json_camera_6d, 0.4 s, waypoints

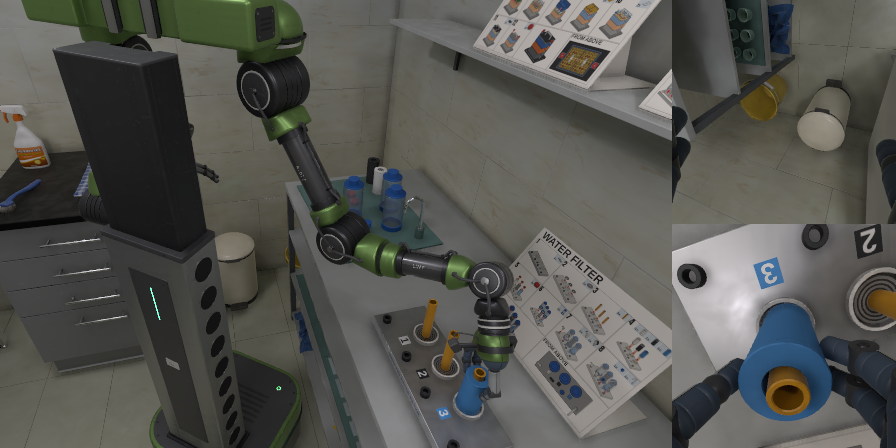R 302 333 873, -3 82 57, -8 -57 82, 47, tips 0 -32 145, 12 33 147, -12 32 147. L -499 -139 1472, 29 58 76, -93 37 7, 126, tips 0 75 145, 12 -74 147, -12 -74 147. Base. Camera 883, 4 -83 -56
{"right": {"position": [0.302, 0.333, 0.873], "rotation": [-0.996, 0.022, -0.087, -0.084, -0.568, 0.819], "gripper": 0.047, "thumb": [0.000, -0.032, 0.145], "index": [0.012, 0.033, 0.147], "middle": [-0.012, 0.032, 0.147]}, "left": {"position": [-0.499, -0.139, 1.472], "rotation": [0.238, 0.725, -0.647, -0.928, 0.365, 0.068], "gripper": 0.126, "thumb": [0.000, 0.075, 0.145], "index": [0.012, -0.074, 0.147], "middle": [-0.012, -0.074, 0.147]}, "base": [0.000, 0.000, 0.000]}

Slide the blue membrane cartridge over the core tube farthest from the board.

{"right": {"position": [0.303, 0.301, 0.858], "rotation": [-0.995, 0.026, -0.095, -0.093, -0.570, 0.816], "gripper": 0.064, "thumb": [0.000, -0.043, 0.145], "index": [0.012, 0.042, 0.146], "middle": [-0.012, 0.042, 0.147]}, "left": {"position": [-0.499, -0.139, 1.472], "rotation": [0.238, 0.724, -0.647, -0.928, 0.366, 0.068], "gripper": 0.126, "thumb": [0.000, 0.075, 0.145], "index": [0.012, -0.074, 0.147], "middle": [-0.012, -0.074, 0.147]}, "base": [0.000, 0.000, 0.000]}
